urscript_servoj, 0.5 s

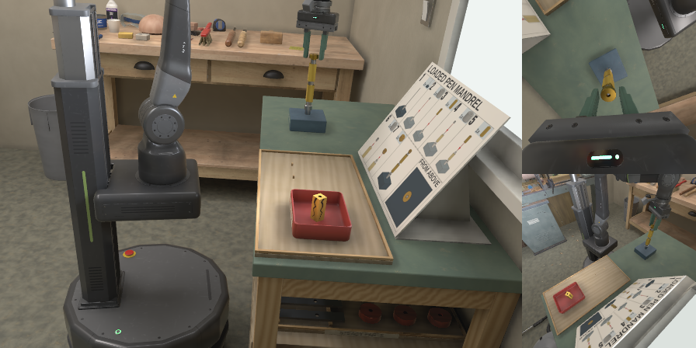R joints -11 17 66 0 97 133, 506 24 1064, 0 0 -100, -85 52 0, 37. Torso joints 289. Camera 109 -1314 1346, 17 88 -44, 98 -16 6
servoj([-0.2007, 0.2964, 1.1572, -0.0011, 1.6879, 2.3232])
rq_move(170)
set_torso([0.289])

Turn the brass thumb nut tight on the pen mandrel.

servoj([-0.2003, 0.2965, 1.1574, -0.0017, 1.6868, 1.2677])
